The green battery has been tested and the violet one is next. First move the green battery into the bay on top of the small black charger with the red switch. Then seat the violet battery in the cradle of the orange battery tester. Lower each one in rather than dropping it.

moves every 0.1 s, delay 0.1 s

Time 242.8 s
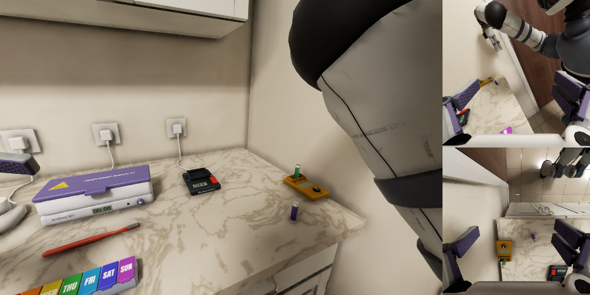C519 R576529318500600500408500460120e521492284 L453526275598514511505538408120e379529204

hold
R500496499e504487489 L500496499e501493499
R501488498501500501500e512466470 L501488498501500500500e504479496
R502478497502500501500e520452460 L502477497502500501500e507464494
R502471497e522453463 L502471497e509457493
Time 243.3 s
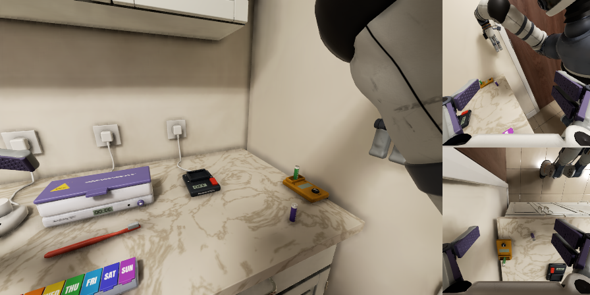C519 R576528319499600501408499460120e525485277 L453525276598514511504540408120e379525205

R501470498501500500500e520459471 L501471498501500501500e510457493
R500474499501500500500e521463474 L500475499e511458494
R500479500e524465474 L500479500e513460496
R499484502500500500500e532466474 L500484502e514462498
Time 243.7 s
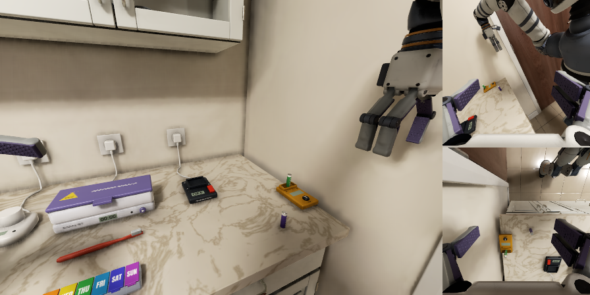C519 R573527325499600502408500460120e532480272 L450525282598514510504541409120e381519210

R498491504499500499500e535471478 L499493504498499500500e515466501
R497500505498500499500e525485489 L498502506497499499500e511479504
R498505504 L498506505
hold
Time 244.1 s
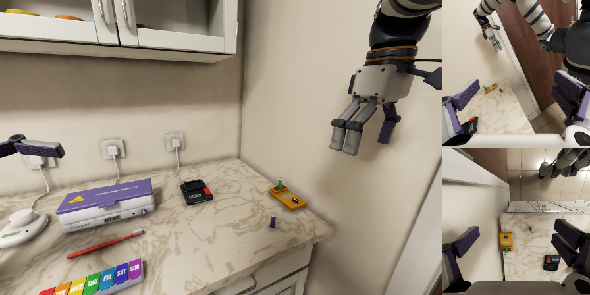C519 R569532334501600499408500461120e539478274 L446530291599513510505538407120e382515218

hold
hold
R499502504502494500488e495501501
R496507511504487499476e492502504
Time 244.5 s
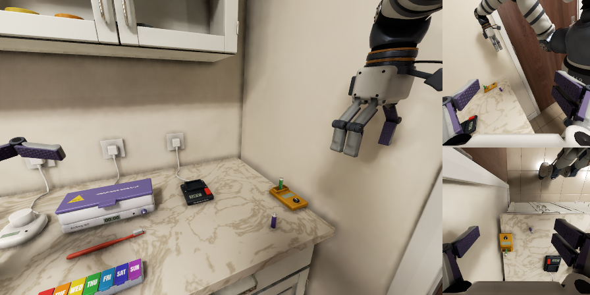C519 R569532334500600501409500458120e538478274 L447529290598514511505538408120e382515217

R494513519506476497500e484506507
R494517524509468496465e479509511 L500499499
R493520529510463494500e479510511
R492520531511461492460e490504504
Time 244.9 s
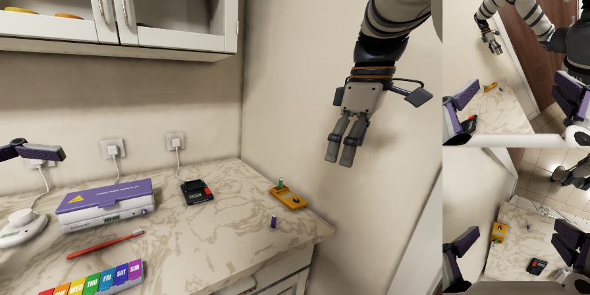C519 R567538343503599512435511425119e531481278 L447529290598514511505538408120e383515217

R492522532511459490460e500500501
R492522532511460489460e506498500
R492522532510461488480e507499501
R491521532510461486494
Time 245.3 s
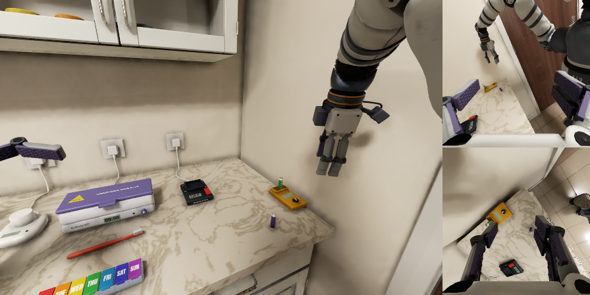C519 R563548357507596528489529405062e532482280 L446529290598514511505538408120e382515217

R491521532510461484500
R491520532510462482500
R491521531510463481500
R491521532509463479500
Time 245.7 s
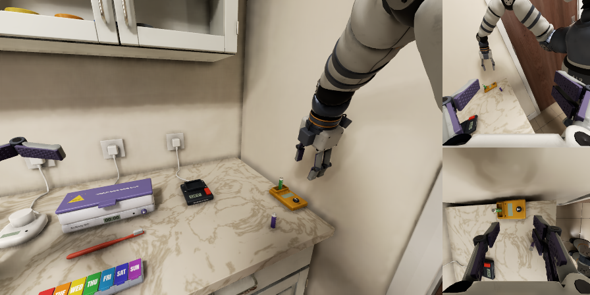C519 R560558371510589545548535420060e537483284 L447529290598514511505538408120e383515217

R491521531509464478500
R491521531508466477500
R492520530508468476500e508512519
R492518529508470476500e508513519
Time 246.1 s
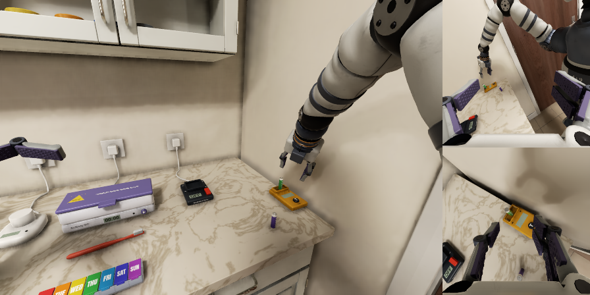C519 R557566383513580559589517457060e541487291 L447529290598514511505538408120e383515217

R493514522506477482500e505511515
R495509514504485488500e502508510
R497503507503493494500
hold
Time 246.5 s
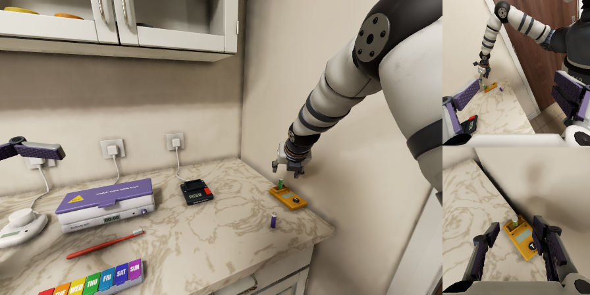C519 R554571390513574566598500480060e542491296 L447529290598514511505538408120e383515217

hold
hold
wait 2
R501505503500500500490
R502512507499500500485
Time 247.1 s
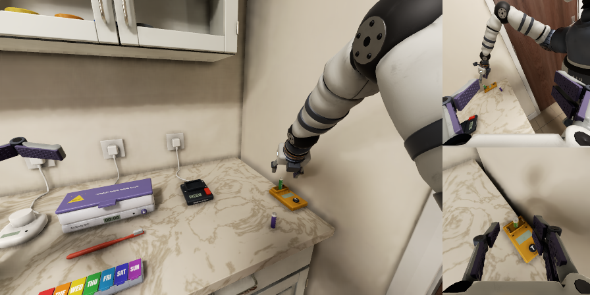C519 R555571391513573567598500481060e542491297 L447529290598514511505538408120e383515217

R502521512
R502528516
R502529517
R503524515500500500500
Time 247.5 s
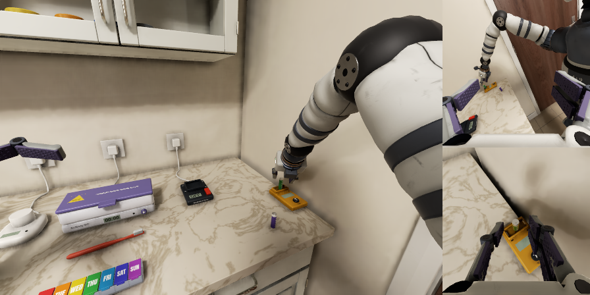C519 R556582397513574566598500480045e543499304 L447529290598514511505538408120e383515217

R502517510
R501511506
R500505503
hold
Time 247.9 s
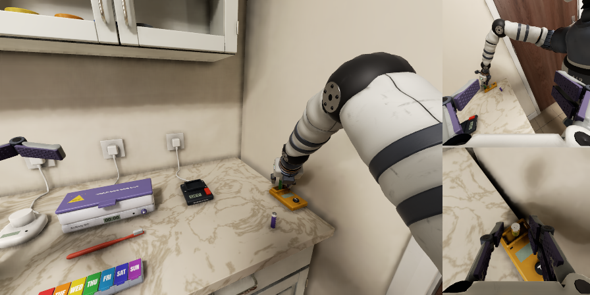C519 R556587400513574566598500480045e543504308 L447529290598514511505538408120e383515217

hold
R500500500500500500460
R500500500500500500460
R500500500500500500460
hold
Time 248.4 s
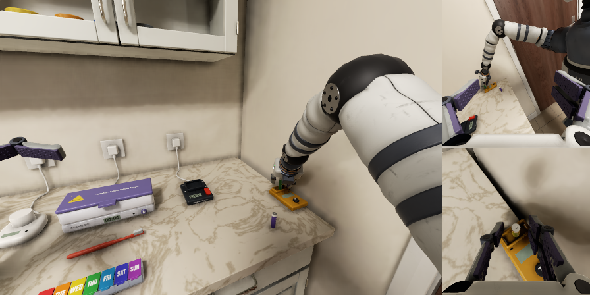C519 R556587400513574566598500480041e543504308 L447529290598514511505538408120e383515217

R500500500500500500460
hold
hold
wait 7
R500493500
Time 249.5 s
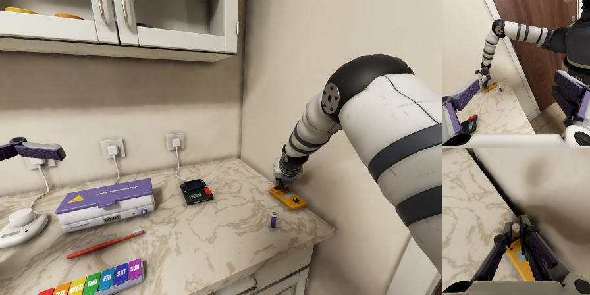C519 R556587400513574566598500480012e543504308 L447529290598514511505538408120e383515217

R499486500
R492478501500499500500
R483475501500497500500
R468481502500494500500
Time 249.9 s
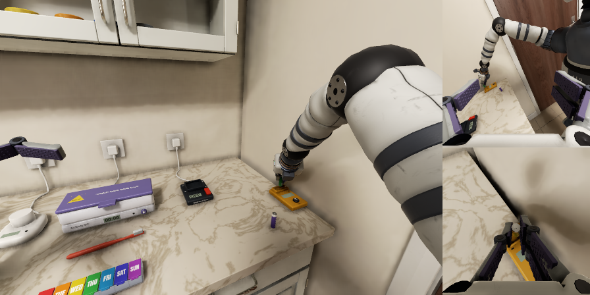C519 R554581400512574566598500481012e543500305 L447529290598514511505538408120e382515217

R456489503500492500500
R447495504500491500500
R444497504500490500500
R443499504500489500500
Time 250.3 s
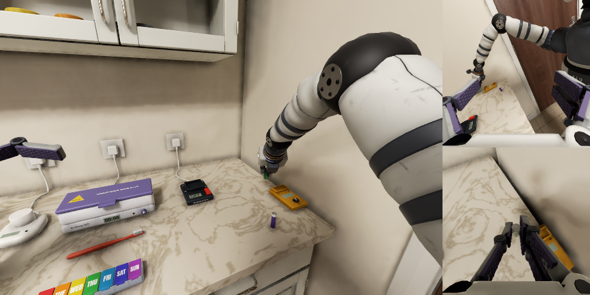C519 R535576401505574567600500493012e536501304 L447529290598514511505538408120e383515217

R443499504500489501500
R443499504500490501500
R443498504501490501500
R442498504501489501500
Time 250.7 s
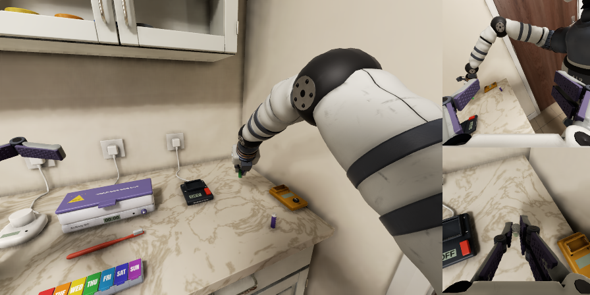C519 R511576403495575566600500507012e529505306 L447529290598514511505538408120e383515217

R443498504501489501500
R444499504500489500500
R446501504500490500500
R452506503501491501500
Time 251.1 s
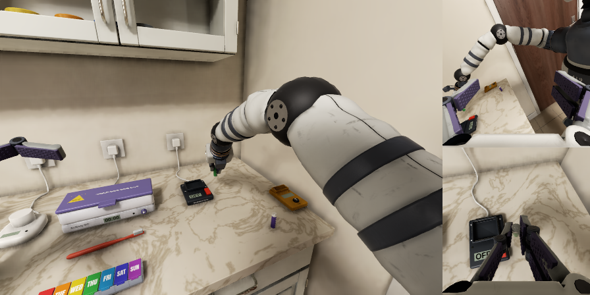C519 R487575405486575565598499522012e522515309 L447529290598514511505538408120e383515217

R461510503501492501500
R474510502501494501500
R484508502501496501500
R493505501
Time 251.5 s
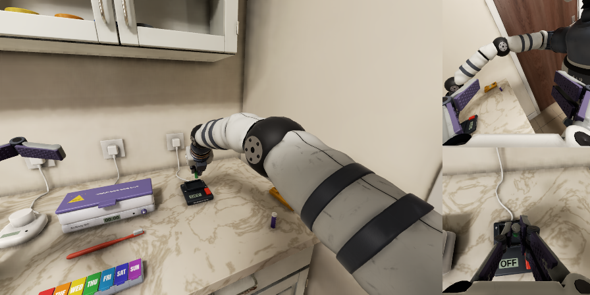C519 R473579406479574564595500531012e517525311 L447529290598514511505538408120e383515217

hold
hold
hold
hold
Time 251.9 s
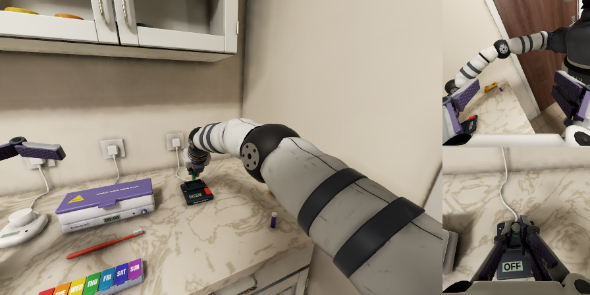C519 R472579406478574564595500532012e517525311 L447529290598514511505538408120e383515217

R500503500
R500506500
R500511500500499500500
R500513500
R500513500
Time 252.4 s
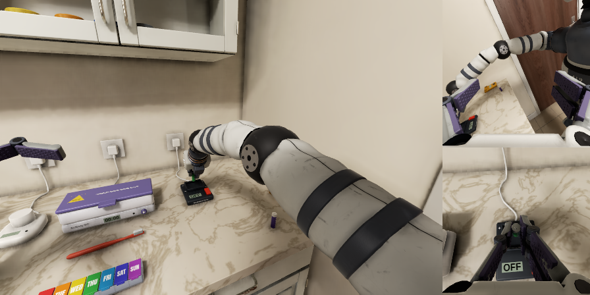C519 R472583406478574563594500533012e517527312 L447529290598514511505538408120e383515217

R500510500
R500507500500500499500
R500504500500500499537
hold
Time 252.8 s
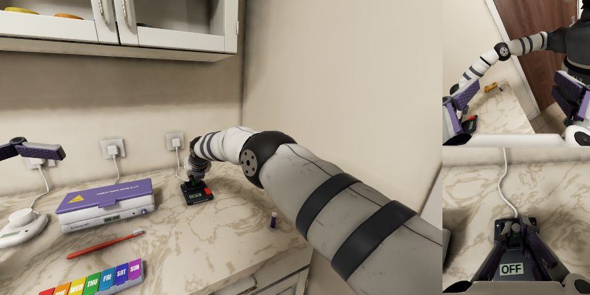C519 R472587406478574563594500533012e517529312 L447529290598514511505538408120e383515217

R500501500
hold
hold
hold
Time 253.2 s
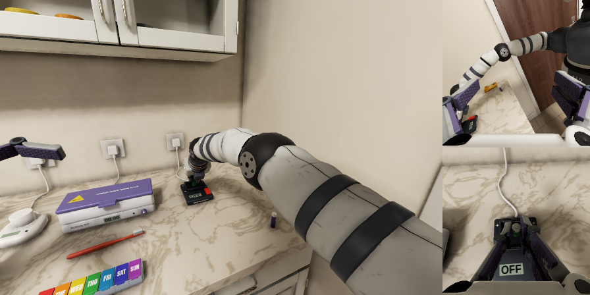C519 R472587406478574563594500533030e517529312 L447529290598514511505538408120e383515217

hold
hold
hold
hold
R501493498500500500506
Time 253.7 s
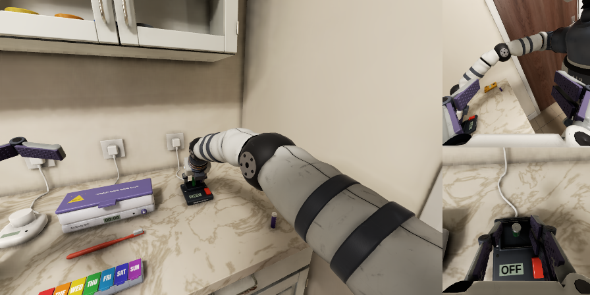C519 R472587406478574563594500533049e517529312 L447529290598514511505538408120e383515217

R502485496500500500507
R504474492e501473491
R506469488499501500503
R513470482498503500500
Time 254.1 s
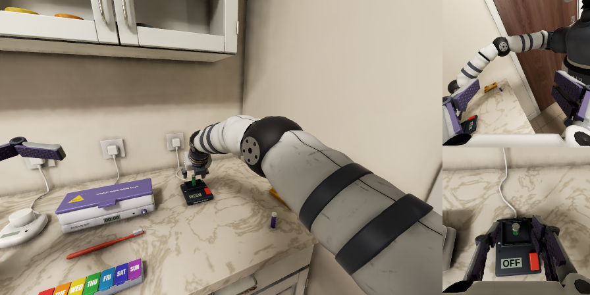C519 R473577403478574564595500533056e517519309 L447529290598514511505538408120e383515217

R521479475497505500500
R531491470497508500500
R539500465496511500510
R543505462495513499505
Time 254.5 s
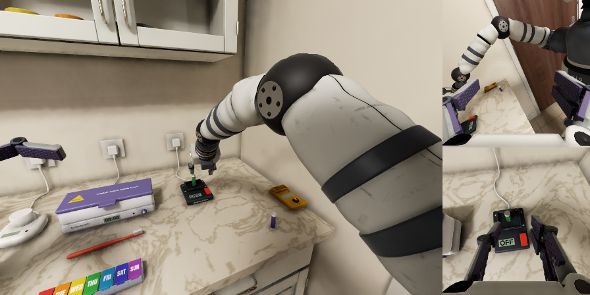C519 R485572391484576563597502522052e520501299 L446529290598514511505538408120e383515217

R544505462495513499507
R544506463495513499500
R544506462495513499500
R543506462496513499500
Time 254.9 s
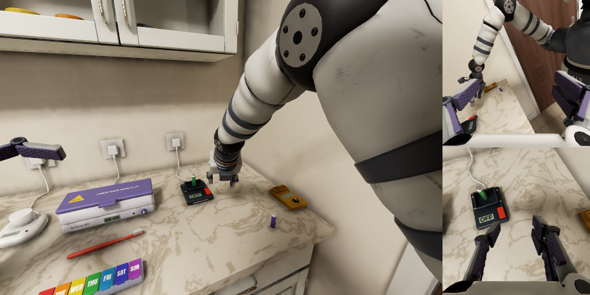C519 R503574375495579561600502504060e521490287 L447529290598514511505538408120e383515217

R543506462496513499500
R543506463496513499500
R544506463497513499500
R542506464497513498500
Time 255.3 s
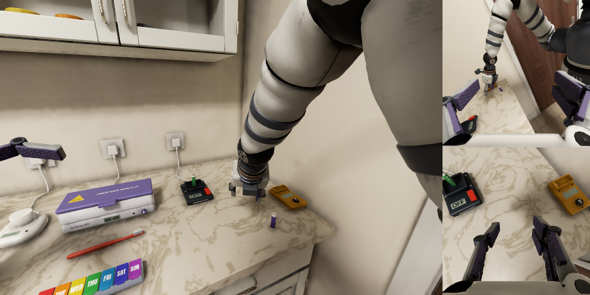C519 R521577359506581558599502486059e522484277 L447529290598514511505538408120e382515217

R538506466497512498500
R529504474498509499500
R519503483499506499500
R510502492499504499500
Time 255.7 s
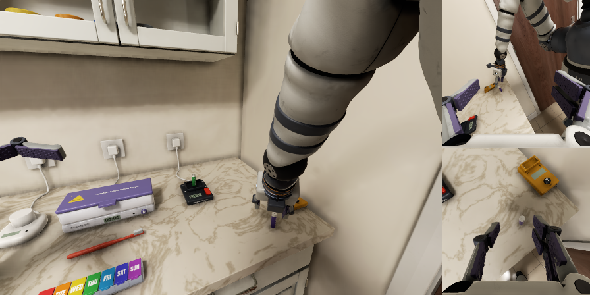C519 R534578348514582555596501474059e521482271 L447529290598514511505538408120e382515217

hold
hold
R500500500
R500501500500500500490
R501505503
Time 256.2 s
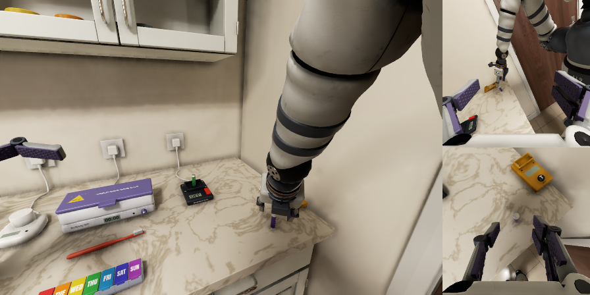C519 R535578348516582554596500472059e521482270 L447529290598514511505538408120e383515217

R503511507500500500485
R504519512
R505525516
R505526516
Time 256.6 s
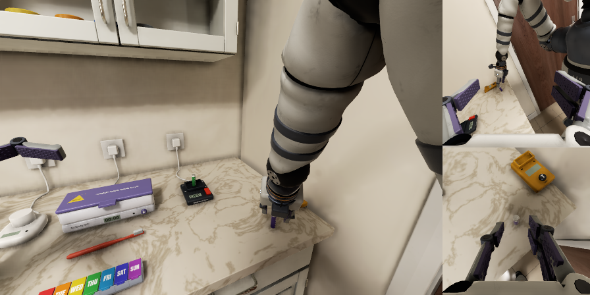C519 R536584351516583554596500472044e519486279 L447529290598514511505538408120e382515217

R504521514
R503515510
R502509505
R501504502
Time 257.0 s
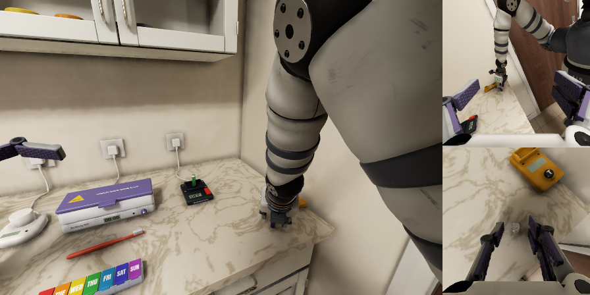C519 R538592357516583554596500472045e518491286 L447529290598514511505538408120e383515217

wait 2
R500500500500500500460
R500500500500500500460
R500500500500500500460
hold
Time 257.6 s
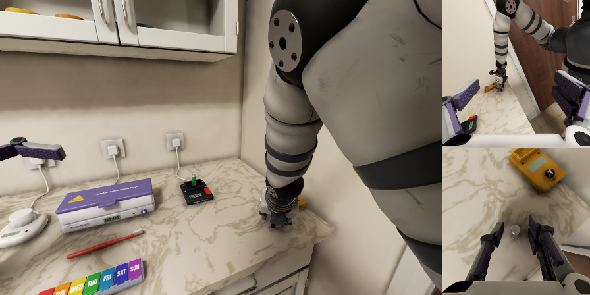C519 R538593357516582555596500472045e518491287 L447529290598514511505538408120e383515217

hold
R500500500500500500463
hold
hold
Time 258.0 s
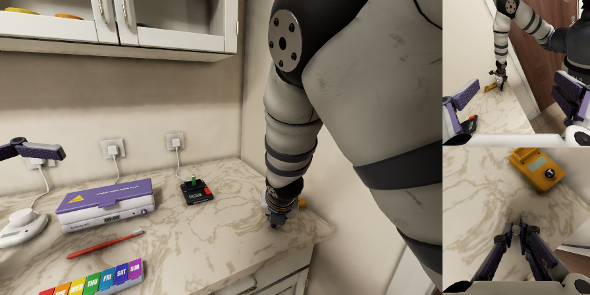C519 R538593357516582555596500472012e518491287 L447529290598514511505538408120e383515217

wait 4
R500494500
R500486500
R500475501
R501468503
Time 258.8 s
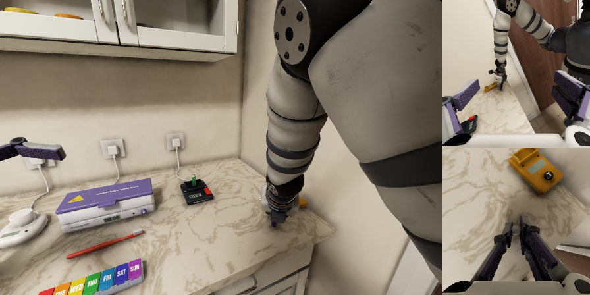C519 R538589357516582555596500472012e521488283 L447529290598514511505538408120e383515217

R505469512500499500500
R509475523500497500500e521493502
R514486535500496499500e525502518
R517493544500495499500e531508528
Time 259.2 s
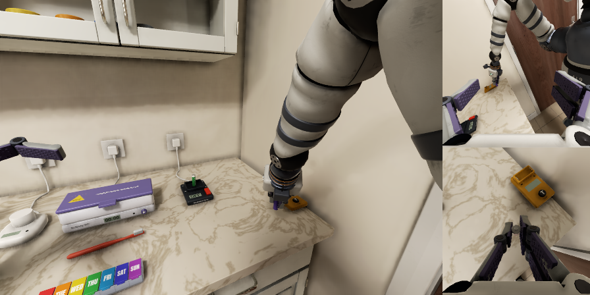C519 R540577363514583554597500475012e530485284 L447529290598514511505538408120e382515217

R520496548501494500500e534513532
R520497548501494500500
R520498547502494500500
R518501545502494500500e535523528
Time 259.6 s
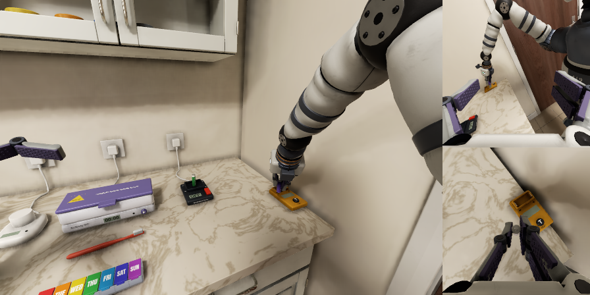C519 R548576383510583554598499482012e545492297 L447529290598514511505538408120e382515217

R516506539502495500500e532526525 Le499502502
R514511531501496500500e526527523
R509508522502497500500e517519514
R505509512
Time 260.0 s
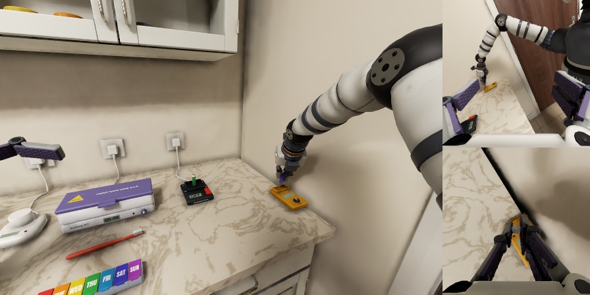C519 R555578398506583555599500489012e557501306 L447528290598514511505539408120e382515216

R502507506
hold
hold
hold
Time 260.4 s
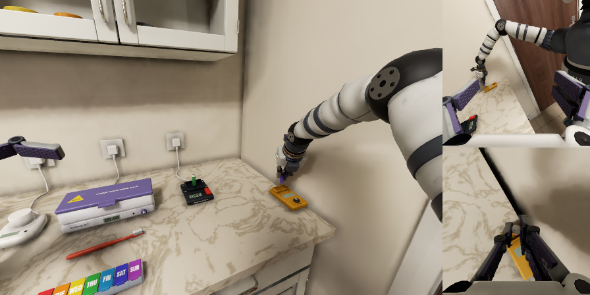C519 R556580400506582556599500490012e557503307 L447529290598514511505538408120e382515217

hold
hold
R500503500
R500506500
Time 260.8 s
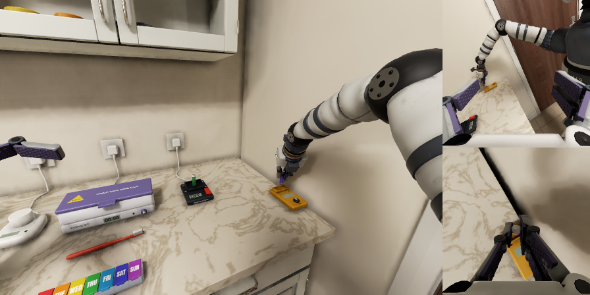C519 R556580400506582556600499490012e557503307 L447529290598514511505538408120e382515217

R500510500
R500512500501499501500
R500512500
R500511500
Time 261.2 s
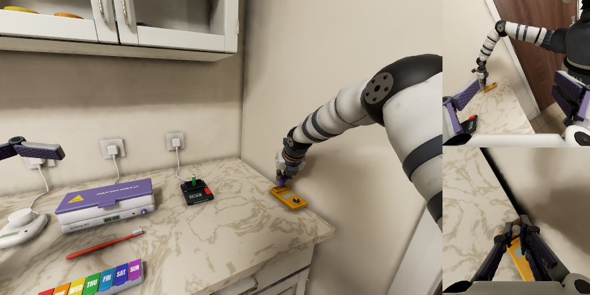C519 R556584400505582557600500491012e558505308 L447529290598514511505538408120e382515217

R500507500
R500504500500500500537
R500502499
hold
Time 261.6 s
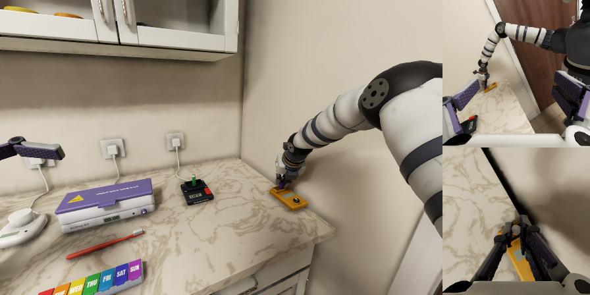C519 R556587400505582557600500491012e557506309 L447529290598514511505538408120e382515217

hold
hold
hold
hold
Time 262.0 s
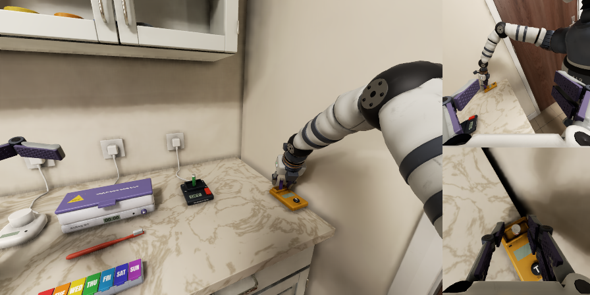C519 R556587400505582557600500491049e557506309 L447529290598514511505538408120e382515216

hold
hold
hold
R500494499500500500506
R499487498500500500520
